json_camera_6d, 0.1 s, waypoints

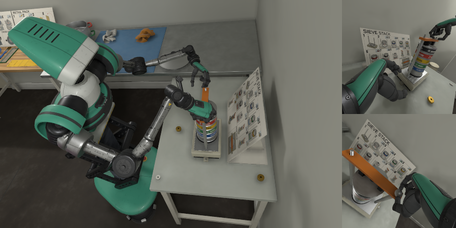R 142 24 1023, 15 63 76, 99 -9 -12, 9, tips 18 30 106, 18 63 107, 6 45 62, -10 43 56, -22 42 50. L 153 -162 1333, -21 98 2, -83 -19 53, 52, tips 15 -13 124, 23 -80 126, 6 -80 125, -10 -40 66, -21 -39 59. Base. Camera 1113, -16 -63 -76
{"right": {"position": [0.142, 0.024, 1.023], "rotation": [0.012, -0.771, 0.636, 0.989, -0.086, -0.122], "gripper": 0.009, "thumb": [0.018, 0.030, 0.106], "index": [0.018, 0.063, 0.107], "middle": [0.006, 0.045, 0.062], "ring": [-0.010, 0.043, 0.056], "little": [-0.022, 0.042, 0.050]}, "left": {"position": [0.153, -0.162, 1.333], "rotation": [-0.522, -0.092, -0.848, -0.827, -0.187, 0.529], "gripper": 0.052, "thumb": [0.015, -0.013, 0.124], "index": [0.023, -0.080, 0.126], "middle": [0.006, -0.080, 0.125], "ring": [-0.010, -0.040, 0.066], "little": [-0.021, -0.039, 0.059]}, "base": [0.000, 0.000, 0.000]}

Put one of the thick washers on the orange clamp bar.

{"right": {"position": [0.142, 0.024, 1.023], "rotation": [0.011, -0.771, 0.636, 0.989, -0.086, -0.122], "gripper": 0.000, "thumb": [0.018, 0.032, 0.105], "index": [0.019, 0.058, 0.105], "middle": [0.006, 0.044, 0.063], "ring": [-0.010, 0.043, 0.055], "little": [-0.021, 0.041, 0.051]}, "left": {"position": [0.153, -0.163, 1.332], "rotation": [-0.522, -0.092, -0.848, -0.827, -0.187, 0.530], "gripper": 0.053, "thumb": [0.015, -0.012, 0.124], "index": [0.023, -0.080, 0.126], "middle": [0.006, -0.081, 0.125], "ring": [-0.010, -0.040, 0.065], "little": [-0.021, -0.039, 0.059]}, "base": [0.000, 0.000, 0.000]}
